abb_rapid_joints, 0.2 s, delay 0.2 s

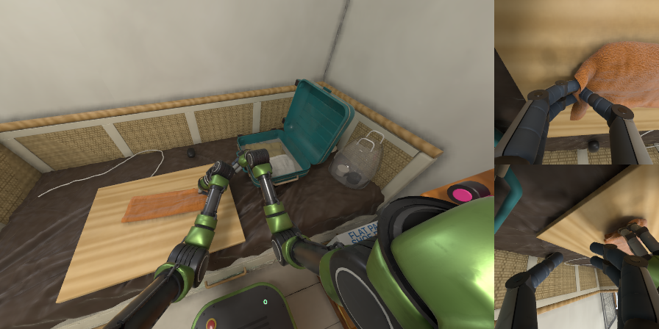R joints 0 20 98 5 -64 -130, 705 -134 147, 35 57 -74, -83 55 3, 40, tips 0 -29 145, 12 28 147, -12 28 147. L joints -30 33 71 -47 -107 -76, 635 10 63, 22 5 -98, 12 99 7, 0, tips 0 11 144, 12 -3 145, -12 -5 146. Torso joints 308. Base. Head -18 46. Camera 111 -26 793, 66 -21 -72, -31 -95 0
T_ROB_R: MoveAbsJ [0.2,20.2,97.8,5.4,-64.0,-130.2], vmax, fine, tool0;
T_ROB_R: g_MoveTo 39.7;
T_ROB_R: Set_thumb [0.0,-29.0,145.5];
T_ROB_R: Set_index [11.5,27.9,146.6];
T_ROB_R: Set_middle [-11.5,27.8,146.6];
T_ROB_L: MoveAbsJ [-30.3,32.5,71.3,-47.3,-106.8,-75.8], vmax, fine, tool0;
T_ROB_L: g_MoveTo 0.0;
T_ROB_L: Set_thumb [0.0,10.8,144.4];
T_ROB_L: Set_index [11.5,-2.9,145.1];
T_ROB_L: Set_middle [-11.5,-4.6,145.7];
Set_torso [308.2];
Set_base [0.0,0.0,0.0];
Set_head [-17.9,46.0];

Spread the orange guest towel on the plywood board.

T_ROB_R: g_MoveTo 39.9;
T_ROB_R: Set_thumb [0.0,-29.3,145.5];
T_ROB_R: Set_index [11.5,28.2,147.0];
T_ROB_R: Set_middle [-11.5,27.5,146.1];
T_ROB_L: g_MoveTo 40.4;
T_ROB_L: Set_thumb [0.0,28.7,145.2];
T_ROB_L: Set_index [11.5,-27.0,146.7];
T_ROB_L: Set_middle [-11.5,-27.4,146.6];
Set_base [0.0,-0.1,0.0];
